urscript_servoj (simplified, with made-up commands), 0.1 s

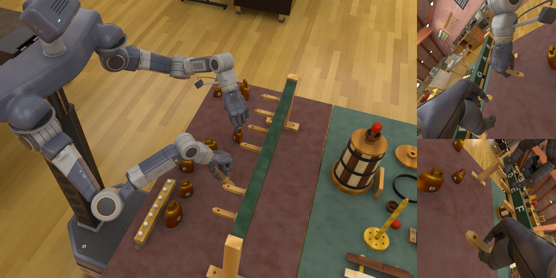R joints 12 58 -60 77 41 -67 -17, 591 26 202, 27 -16 -95, 48 88 -1, 5, tips 15 32 124, 16 60 125, 7 44 64, -10 42 57, -22 42 52. L joints 42 64 -52 85 69 -80 -30, 583 187 302, 18 2 -98, -59 80 -10, 18, tips 15 -24 124, 15 -70 125, 6 -43 74, -10 -41 67, -21 -39 60. Torso joints 606. Base. Camera 815 -703 1256, -24 62 -75, 93 36 0
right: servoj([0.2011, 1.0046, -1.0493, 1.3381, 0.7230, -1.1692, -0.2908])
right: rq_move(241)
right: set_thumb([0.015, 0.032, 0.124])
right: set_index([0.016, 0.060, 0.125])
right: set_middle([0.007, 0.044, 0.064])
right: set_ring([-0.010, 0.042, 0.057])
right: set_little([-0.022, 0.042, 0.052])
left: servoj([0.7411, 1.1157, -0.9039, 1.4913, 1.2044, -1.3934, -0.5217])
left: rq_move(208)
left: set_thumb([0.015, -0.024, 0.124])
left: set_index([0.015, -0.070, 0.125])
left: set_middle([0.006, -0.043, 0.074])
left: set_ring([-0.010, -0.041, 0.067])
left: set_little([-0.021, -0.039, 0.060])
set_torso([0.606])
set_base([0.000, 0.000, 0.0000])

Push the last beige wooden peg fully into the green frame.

right: servoj([0.1672, 1.1031, -0.9871, 1.1981, 1.0004, -1.1700, -0.6512])
right: rq_move(255)
right: set_thumb([0.016, 0.041, 0.122])
right: set_index([0.017, 0.051, 0.123])
right: set_middle([0.007, 0.045, 0.063])
right: set_ring([-0.010, 0.043, 0.056])
right: set_little([-0.021, 0.041, 0.052])
left: servoj([0.7563, 1.0071, -0.9668, 1.6466, 1.0547, -1.3621, -0.3163])
left: rq_move(207)
left: set_ring([-0.010, -0.041, 0.066])
set_base([0.000, 0.000, 0.0002])
